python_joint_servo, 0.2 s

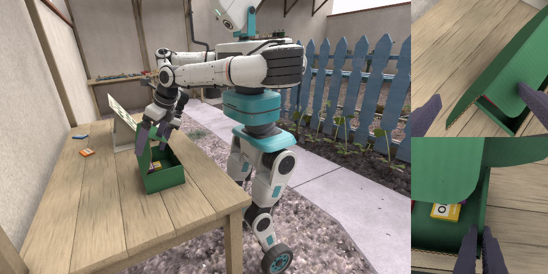R joints 100 27 -128 120 -133 63 -70, 469 -121 73, 50 -1 -87, -1 -100 0, 9. L joints 98 46 -99 105 -92 56 -162, 541 109 211, 34 -37 -86, -68 -73 4, 128. Torso joints 380. Base. Camera 616 808 510, -35 -85 -40, -91 41 -8
right.servo_j([1.752, 0.480, -2.230, 2.098, -2.323, 1.104, -1.221])
right.gripper.move(0.009)
left.servo_j([1.719, 0.795, -1.727, 1.827, -1.602, 0.981, -2.820])
left.gripper.move(0.128)
torso.move(0.380)
base.move(0.000, 0.000, 0.000)

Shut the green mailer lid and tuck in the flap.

right.servo_j([1.751, 0.482, -2.231, 2.100, -2.326, 1.103, -1.219])
right.gripper.move(0.006)
left.servo_j([1.720, 0.793, -1.729, 1.827, -1.608, 0.982, -2.815])
